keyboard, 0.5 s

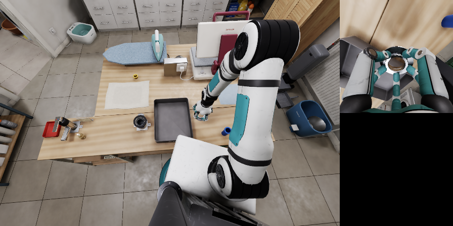R 212 860 385, 1 100 0, -27 0 -96, 50, tips 0 -33 147, 33 -11 146, 20 27 146, -19 26 146, -31 -10 146. Base. Head 17 65. Camera 1008, 0 91 42, 100 0 0

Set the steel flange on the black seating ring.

> a123 s9 q16 x15
